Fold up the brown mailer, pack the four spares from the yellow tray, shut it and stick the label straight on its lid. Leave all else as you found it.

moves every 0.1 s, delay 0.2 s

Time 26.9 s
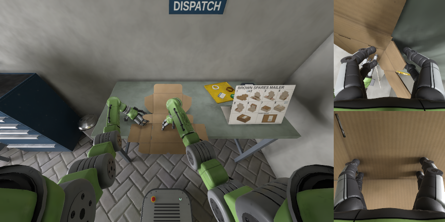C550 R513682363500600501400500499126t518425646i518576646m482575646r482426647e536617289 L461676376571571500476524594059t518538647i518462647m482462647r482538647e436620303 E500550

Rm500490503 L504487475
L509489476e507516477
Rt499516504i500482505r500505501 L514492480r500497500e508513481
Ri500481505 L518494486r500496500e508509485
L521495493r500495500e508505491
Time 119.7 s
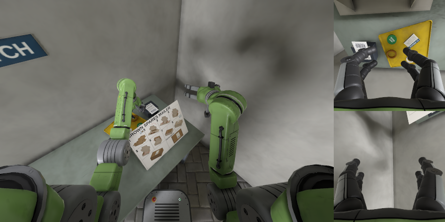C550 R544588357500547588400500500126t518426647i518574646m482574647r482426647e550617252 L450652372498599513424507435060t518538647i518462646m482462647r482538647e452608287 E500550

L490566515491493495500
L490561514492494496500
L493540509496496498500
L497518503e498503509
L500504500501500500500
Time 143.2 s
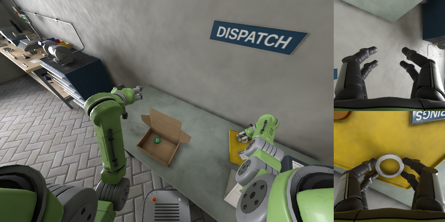C550 R650698347498600509402500482056t518465647i518537647m482535647r482465647e599613290 L458589356500547588400500500054t518535647i518465647m482465647r482535647e453623257 E500550

Rr500516497
hold
Ri500483497
R499498499r500514497
R499487498502500500500
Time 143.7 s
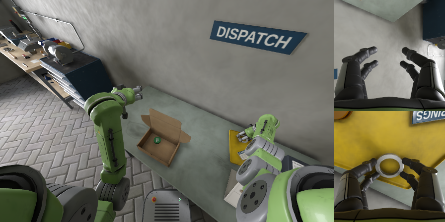C550 R650698347498600509402500482054t519465646i518535646m482533646r482467646e599613290 L458589356500547588400500500054t518535647i518465647m482465647r482535647e453623257 E500550

R499473499504500500500
R496463501506500501500i500482497m500491499r500510498
R492457505506501501500
R485455513506501501500
R479453521506501501500e490498502
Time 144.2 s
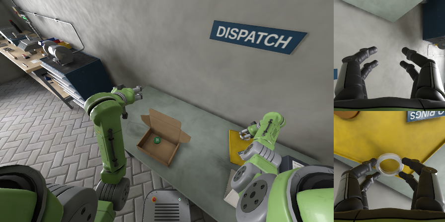C550 R649687348498599515402500482054t519465646i518535646m482531646r482470646e595616285 L458589356500547588400500500054t518535647i518465647m482465647r482535647e453623257 E500550

R474451527506501501500
R471450531507501501500
R469449533507501501500
R469450533506501501500
R469451532506501501500
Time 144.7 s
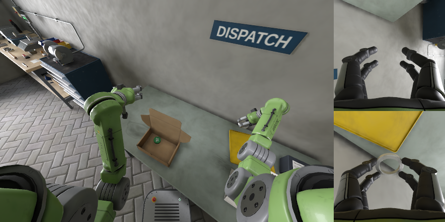C550 R638663361498596526401502485054t519465646i518535646m482530646r482469646e590615286 L458588356500547588400500500054t518535647i518465647m482465647r482535647e453623257 E500550

R469452530507501501500
R469455523508501501500
R468459516509501502500
R464463506511501502500
R460464499513502501500
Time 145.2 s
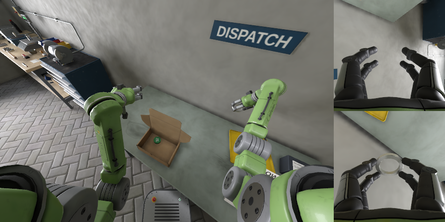C550 R622638376497592538401502487054t519465646i518535646m482530646r482470646e584607292 L458588356500547588400500500054t518535647i518465647m482465647r482535647e453623257 E500550

R456466493513502501500
R453466491513502502500
R450467489513502502500
R449468487513502502500
R448469485512502502500
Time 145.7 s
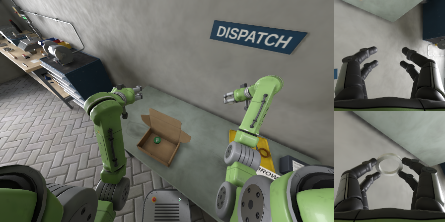C550 R603622376497583556400503491054t519465646i518535646m482530646r482470646e573612284 L458588356500547588400500500054t518535647i518465647m482465647r482535647e453623257 E500550

R446470483512501502500
R444470481513501501500
R443471479513502501500
R442471477513502502500
R442472476513502502500
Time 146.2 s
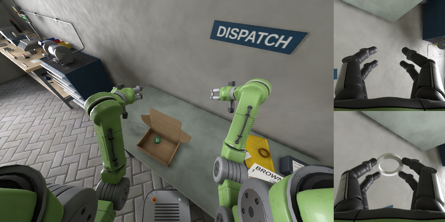C550 R573604368499566575400502496054t519465646i518535646m482530646r482470646e560618272 L458588356500547588400500500054t518535647i518465647m482465647r482535647e454623257 E500550

R442473475513502501500
R445475475512501501500
R465484483507500501500
R487494493503500501500
hold
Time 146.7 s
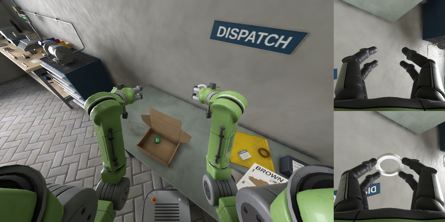C550 R546591358501549587400501500054t519465646i518535646m482530646r482470646e550624260 L458588356500547588400500500054t518535647i518465647m482465647r482535647e454623258 E500550

hold
hold
hold
hold
R500500498
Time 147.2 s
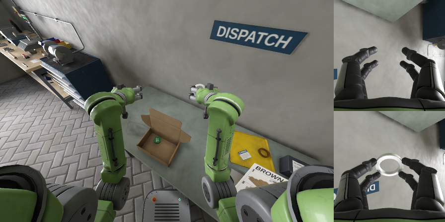C550 R543589357500547588400500500054t519465646i518535646m482530646r482470646e548624259 L458589356500547588400500500054t518535647i518465647m482465647r482535647e454623258 E500550

R500500498
hold
hold
R490516476495503501500
R479533453489506502500
R473541444487508503500
